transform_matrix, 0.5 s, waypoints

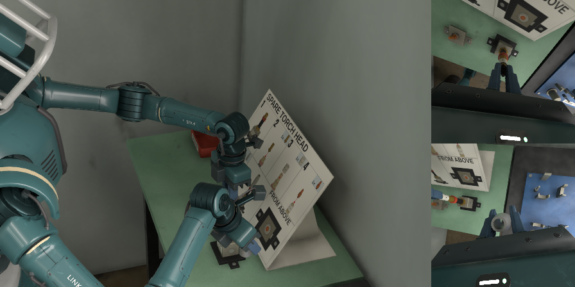R 524 -206 215, 49 20 -85, 38 -92 0, 26. L 539 -3 173, 0 0 -100, 25 -97 0, 11. Base. Camera 148 -1245 1239, 22 79 -57, 97 -26 2
right matrix: 0.782 0.383 0.491 0.524 0.327 -0.924 0.200 -0.206 0.530 0.004 -0.848 0.215; gripper: 0.026
left matrix: 0.969 0.246 0.002 0.539 0.246 -0.969 0.001 -0.003 0.002 0.000 -1.000 0.173; gripper: 0.011
base: 0.000 0.000 0.000

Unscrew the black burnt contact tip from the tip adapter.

right matrix: 0.782 0.383 0.492 0.524 0.327 -0.924 0.200 -0.206 0.531 0.005 -0.848 0.215; gripper: 0.000
left matrix: 0.248 0.969 -0.001 0.539 0.969 -0.248 -0.003 -0.002 -0.003 0.000 -1.000 0.173; gripper: 0.000
